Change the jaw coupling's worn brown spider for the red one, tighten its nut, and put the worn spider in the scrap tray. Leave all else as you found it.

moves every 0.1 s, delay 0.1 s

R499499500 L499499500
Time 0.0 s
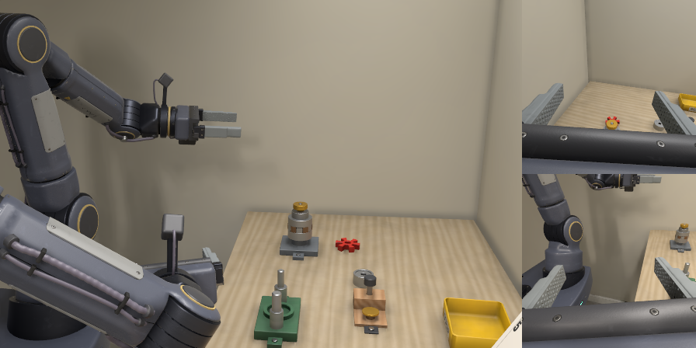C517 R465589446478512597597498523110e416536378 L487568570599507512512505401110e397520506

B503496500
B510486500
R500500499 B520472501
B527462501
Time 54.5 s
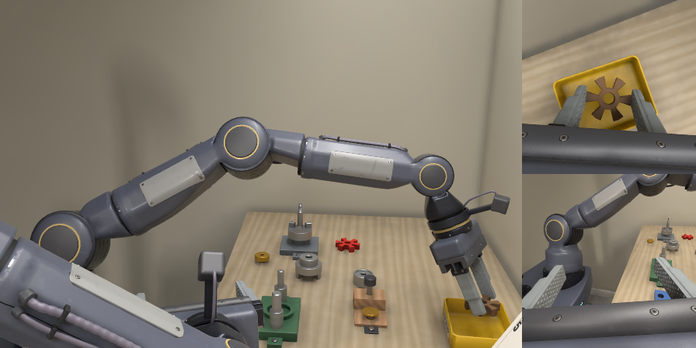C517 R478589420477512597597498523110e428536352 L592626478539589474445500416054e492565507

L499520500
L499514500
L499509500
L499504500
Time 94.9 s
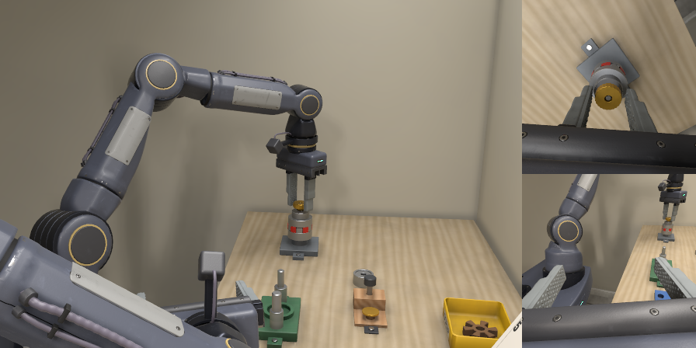C517 R478589420477512597597498523110e429536352 L520615571500600500426500568040e448542544

L500499499500444499500
L499499499501444500500
L498499499500445500500
L499499500500444500500e502499496
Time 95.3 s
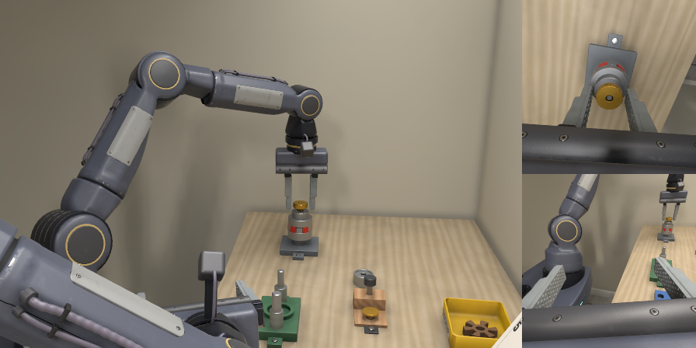C517 R478589421477512597597498523110e429536352 L521615571500600500400500492040e450540541

L499498500500445500500
L499499500500445500500
L499499499501444499500
L499499499501447500460
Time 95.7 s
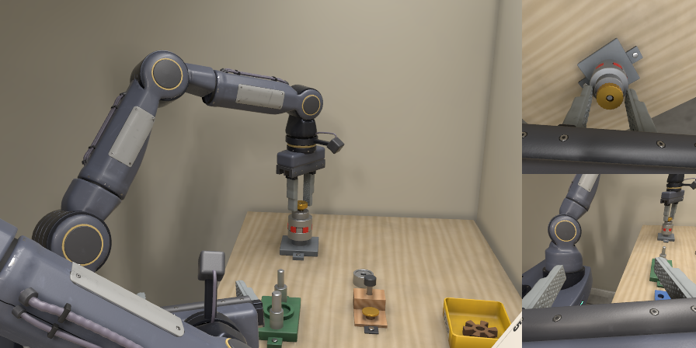C517 R478589421477512597597498523110e429536352 L520615571500600500439499421040e451540539

L499499499500460500500
L499499500500476500500
L499499500500488500500
hold
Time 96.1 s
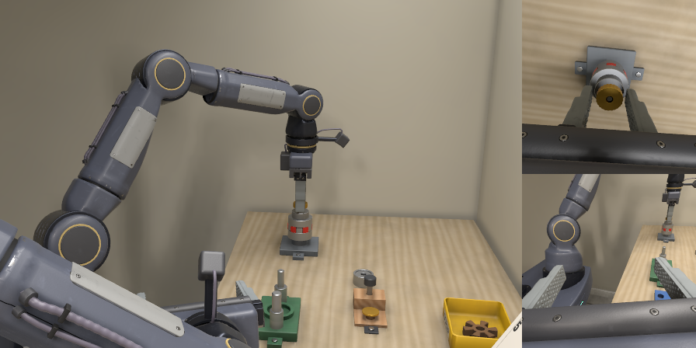C517 R478589421477512597597498523110e429536352 L521615571500600500494500400039e452539537

hold
hold
hold
L499499501500512499500e497502504
L499499501500525499500
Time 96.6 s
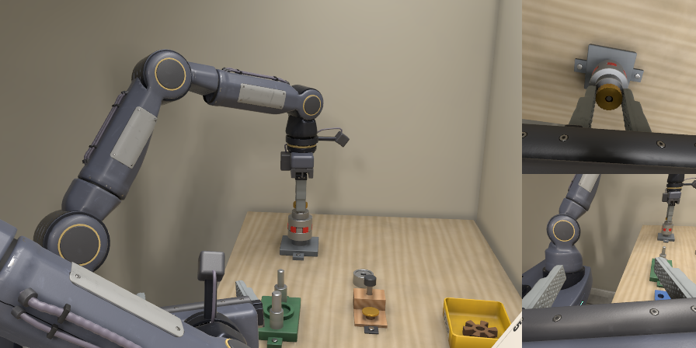C517 R478589420477512597597498523110e429536352 L521615571500600500496500400031e452539537

L499499501500539500500
L499499501500550500500
L499499501500556500500
L499499501500556500500
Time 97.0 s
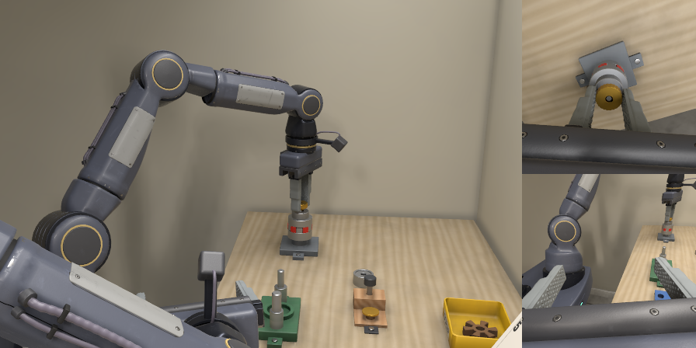C517 R478589420477512597597498523110e428536352 L521615571500600500439500421031e451539539

L499499501500556500500e496504509
L499499501500557500500
L499499501500556500500
L499499501500557500500
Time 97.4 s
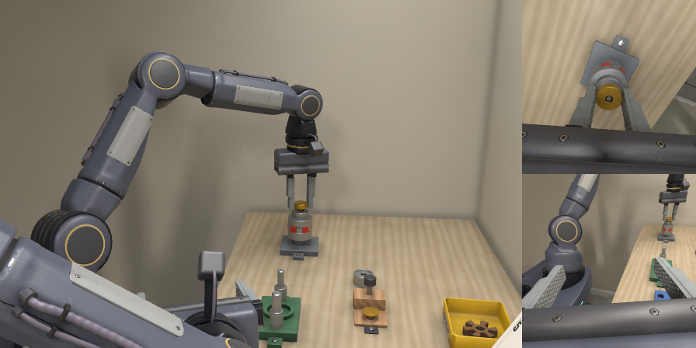C517 R478589420477512597597498523110e429536352 L521615571500600500400500492031e449541541

L499499501500556500500
L499499501500556500500
L499499501500557500500e497505508
L499499501500556500500
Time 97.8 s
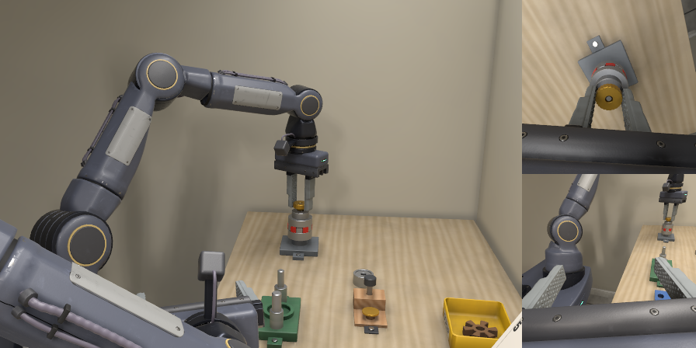C517 R478589420477512597597498523110e429536352 L520615571500600500426500567031e448542543

L499499501500557500500
L499499501500557500500
L499499501500556500500
L499499501500556500500e496506509
